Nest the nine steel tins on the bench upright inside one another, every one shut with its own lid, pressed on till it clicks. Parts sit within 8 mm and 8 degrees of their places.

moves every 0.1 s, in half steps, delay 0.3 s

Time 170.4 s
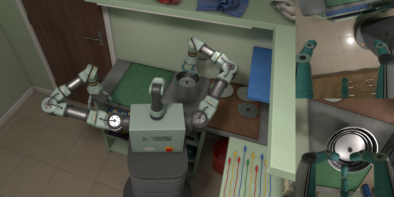C547 R565782573500600500443499418028t500478633i519511632m481510632e610737519 L412785509500600500600500501142t500582647i571459647m429459647e362749466

R561564583
R551562566
R536548544
R522528524
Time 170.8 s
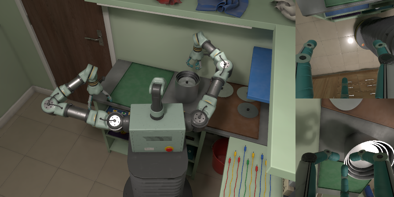C547 R576787588499600499443499418028t500478633i519511632m481510632e604737523 L413785509500600500600500501142t500582647i571459647m429459647e363749466

hold
hold
hold
hold
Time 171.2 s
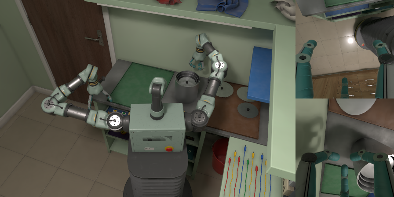C547 R581794595500600499443499418028t500478633i519511632m481510632e599742527 L413785510500600500600500501142t500582647i571459647m429459647e362749466

R500500498 L502498498
R500508498e496518504 L502506498e502510504
R500524496e496532504 L502522498e502522504
R500544496e498550504 L502542498e502542502
R502558496e496558504 L502556498e500552502
R502556498e494558504 L502556498e500554502
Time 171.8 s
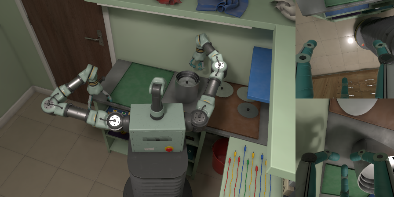C547 R581795596500600500443500418028t500478633i519511632m481510632e599743527 L413785509500600500600500501142t500582647i571459647m429459647e362749466

R502550498e494554502 L502552498e500550502
R502546496e494550502 L500546496e502548504
R500544496e494550502 L500544496e502548504
R500536496e492546502 L500538498e502544506
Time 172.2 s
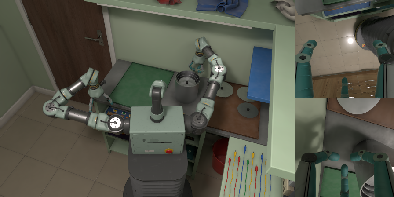C547 R581803596500600500443500418028t500478633i519511632m481510632e599750528 L413793509500600500600500501142t500582647i571459647m429459647e362756465

R500522498e490534504 Le504534506
Re488518502
L502500498
hold
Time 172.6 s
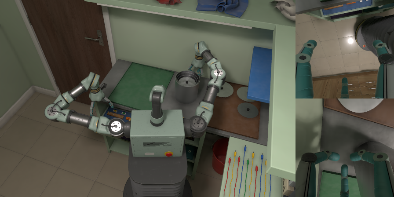C547 R581810596500600500443500418028t500478633i519511632m481510632e600758527 L412801509500600500600500501142t500582647i571459647m429459647e362764465

hold
hold
R518518490 L502498498
R536538484
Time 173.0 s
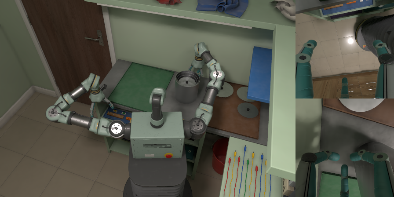C547 R581811596500600500443500418028t500478633i519511632m481510632e599760528 L412802509500600500600500501142t500582647i571459647m429459647e363766466

R562564473
R578578461
R587584443
R585580425
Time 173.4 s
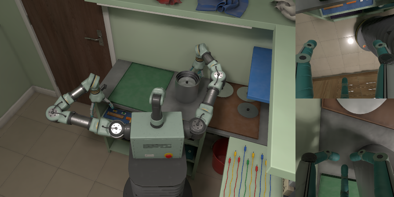C547 R584815595500600500443500418028t500478633i519511632m481510632e601761527 L412802509500600500600500501142t500582647i571459647m429459647e363766466

R575562403
R563542383
R555522368
R551508360
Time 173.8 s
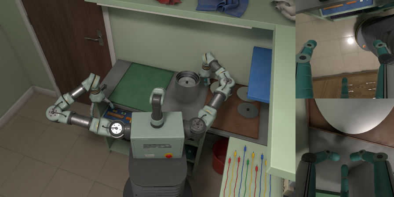C547 R597828586500600500443500418028t500478633i519511632m481510632e614768520 L413802509500600500600500501142t500582647i571459647m429459647e363766466

R553500362
R559494365
R569494371
R577492375
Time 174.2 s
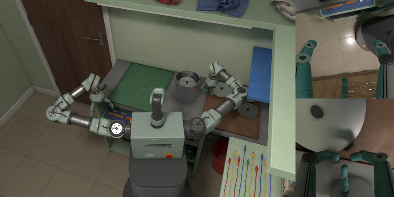C547 R606832567500600500443500418028t500478633i519511632m481510632e631772504 L413802509500600500600500501142t500582647i571459647m429459647e363766466

R589494383
R599494393
R613494409
R623494425
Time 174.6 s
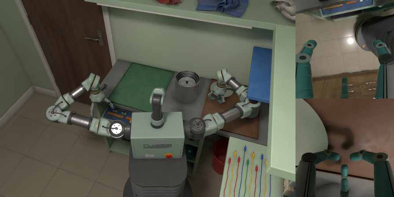C547 R616831547500600500443500418028t500478633i519511632m481510632e643773484 L413802509500600500600500501142t500582647i571459647m429459647e363766466

R633494443
R638492457
R640488467
R636486473
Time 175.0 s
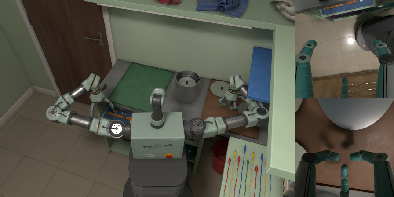C547 R634830533500600500443500418028t500478633i519511632m481510632e649775466 L413802509500600500600500501142t500582647i571459647m429459647e363766466

R616484477
R590486481
R556488487
hold
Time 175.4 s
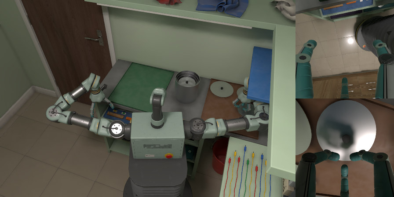C547 R656829528499600500443499418028t500478633i519511632m481510632e650776458 L413802509500600500600500501142t500582647i571459647m429459647e363766466

hold
hold
hold
hold
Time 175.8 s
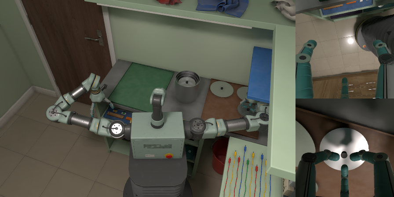C547 R665828526499600500443499418028t500478633i519511632m481510632e650776457 L413802509500600500600500501142t500582647i571459647m429459647e363766466

hold
hold
R496496500
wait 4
R498514500
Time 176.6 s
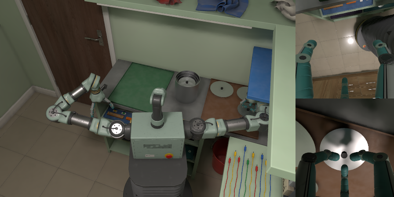C547 R665828526500600500443500418028t500478633i519511632m481510632e650776458 L413802509500600500600500501142t500582647i571459647m429459647e363766466

R498530500
R498540500
R500536498t500505500i497498500m503499500
R500524498502500500500t500506500i496498501m504498501
Ri496498500
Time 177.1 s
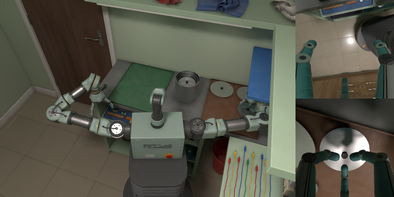C547 R665829526500600500443500418028t500478633i519511632m481510632e650776458 L413802509500600500600500501142t500582647i571459647m429459647e363766466

Rt500504500i496498500m504498500
Rt500499500i496497500m505497500
Ri496497500
Rt500499500i499500500m501500500
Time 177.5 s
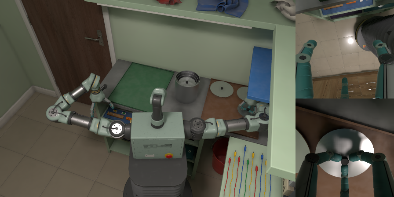C547 R665834526500600500443500418020t500483633i516509633m484509633e651777457 L413802509500600500600500501142t500582647i571459647m429459647e363766466

Rt500506496i493496495m507497495
Rt500513492i486493489m514493489
R498490498t500516490i481490484m519490484
R494468498t500514491m517490485
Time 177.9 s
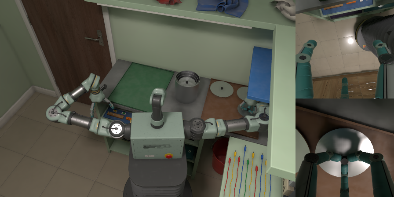C547 R665834526500600500443500418017t500482633i514508633m487507633e651777457 L413802509500600500600500501142t500582647i571459647m429459647e363766466

R482454500i482489486m517490486
R462450502t500512492
R434468501
R406490499
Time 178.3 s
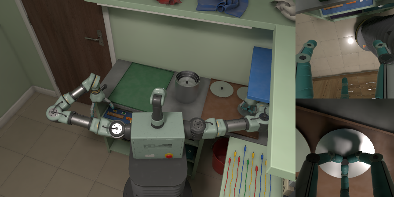C547 R664833526500600500443500418012t500486631i513508631m488507631e651777457 L413802509500600500600500501142t500582647i571459647m429459647e363766466

R388504489
R384508475
R396496463
R420482455
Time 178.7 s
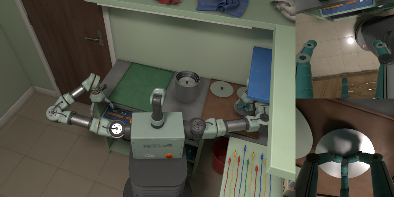C547 R654829527500600500443500418012t500486631i513508631m488506631e651776457 L413802509500600500600500501142t500582647i571459647m429459647e363766466

R446476460
R472482472
hold
R496494494
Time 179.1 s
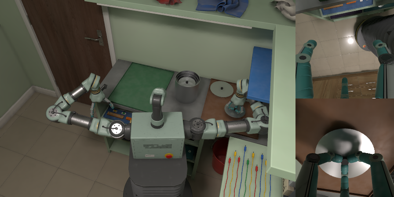C547 R639828522500600501443501418012t500486631i513508631m488506631e651777453 L413802509500600500600500501142t500582647i571459647m429459647e363766466

hold
hold
B500500501
B499498508
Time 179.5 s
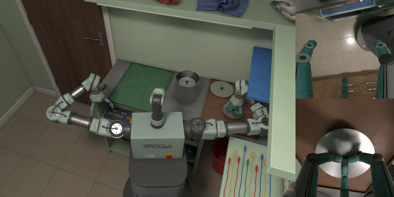C547 R637827519500600500443500418012t500486631i513508631m488506631e651777451 L413802509500600500600500501142t500582647i571459647m429459647e363766466

B497495523
B495491541
B493487556
B491485566
B490483573
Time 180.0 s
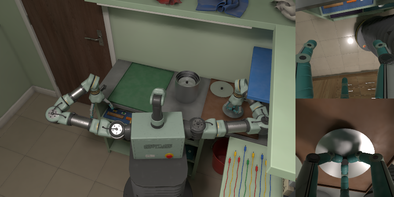C547 R635827522500600500445500417012t500486631i513508631m488506631e651777454 L412802507500600500600500503142t500582647i571459647m429459647e363766462

B491483575
B491483573
B492486565
B493488553
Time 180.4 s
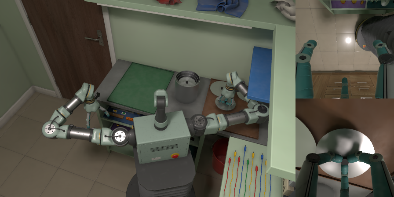C547 R625827540500600500460500408012t500486631i513508631m488506631e652777475 L407802487500600500598500520142t500582647i571459647m429459647e366766434

B496492538
B498496520
hold
hold
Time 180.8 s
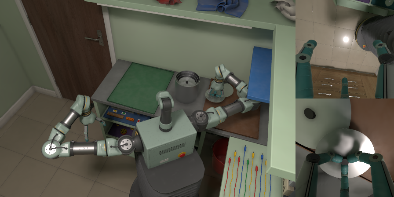C547 R610827557500600500477500403012t500486631i513508631m488506631e648777498 L406802465500600500593500538142t500582647i571459647m429459647e375766406

hold
hold
hold
hold
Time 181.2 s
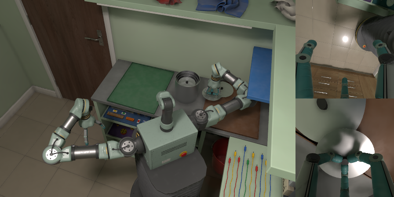C547 R606827560500600500481500402012t500486631i513508631m488506631e647777503 L405802461500600500591500541142t500582647i571459647m429459647e377766401

hold
R492498522i483488485
R486498548
R475498584
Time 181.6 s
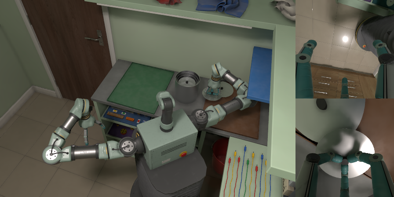C547 R607827560500600500481500402012t500486631i513508631m488506631e647777503 L405802461500600500591500541142t500582647i571459647m429459647e377766401

R469492610
R467476624
R469456626
R475428614
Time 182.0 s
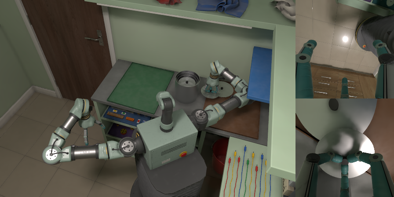C547 R604827567499600500480500402012t500486631i513507631m489506631e645776508 L405802461500600500591500541142t500582647i571459647m429459647e377766401

R481402596
R483380572
R482366550
R476360524
